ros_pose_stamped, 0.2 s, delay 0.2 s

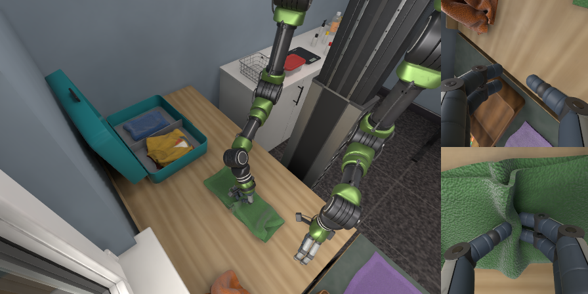R 415 11 20, 2 0 -100, 7 -100 0, 5, tips 0 -11 142, 12 12 144, -12 11 144. L 435 321 130, 59 13 -80, -75 -30 -59, 29, tips 0 24 146, 12 -23 147, -12 -23 147. Base. Camera 802 310 942, -41 -49 -77, -79 61 3
right_pose: {position: {x: 0.4150, y: 0.0113, z: 0.0199}, orientation: {x: -0.999, y: -0.036, z: -0.009, w: 0.001}}
right_gripper: {position: 0.0054}
right_thumb: {thumb_x: 0.0000, thumb_y: -0.0108, thumb_z: 0.1417}
right_index: {index_x: 0.0115, index_y: 0.0123, index_z: 0.1443}
right_middle: {middle_x: -0.0115, middle_y: 0.0111, middle_z: 0.1442}
left_pose: {position: {x: 0.4346, y: 0.3213, z: 0.1296}, orientation: {x: -0.778, y: 0.543, z: -0.215, w: 0.233}}
left_gripper: {position: 0.0294}
left_thumb: {thumb_x: 0.0000, thumb_y: 0.0239, thumb_z: 0.1456}
left_index: {index_x: 0.0115, index_y: -0.0226, index_z: 0.1467}
left_middle: {middle_x: -0.0115, middle_y: -0.0227, middle_z: 0.1469}
base: {forward: 0.0000, left: 0.0000, turn_left: 0.000}

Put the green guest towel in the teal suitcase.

right_pose: {position: {x: 0.4148, y: 0.0109, z: 0.0312}, orientation: {x: -0.999, y: -0.036, z: -0.009, w: 0.001}}
right_gripper: {position: 0.0000}
right_thumb: {thumb_x: 0.0000, thumb_y: 0.0135, thumb_z: 0.1276}
right_index: {index_x: 0.0115, index_y: -0.0093, index_z: 0.1342}
right_middle: {middle_x: -0.0115, middle_y: -0.0101, middle_z: 0.1341}
left_pose: {position: {x: 0.4348, y: 0.3213, z: 0.1295}, orientation: {x: -0.778, y: 0.543, z: -0.215, w: 0.233}}
left_gripper: {position: 0.0290}
left_thumb: {thumb_x: 0.0000, thumb_y: 0.0235, thumb_z: 0.1455}
left_index: {index_x: 0.0115, index_y: -0.0225, index_z: 0.1467}
left_middle: {middle_x: -0.0115, middle_y: -0.0228, middle_z: 0.1468}
base: {forward: 0.0000, left: 0.0001, turn_left: 0.000}
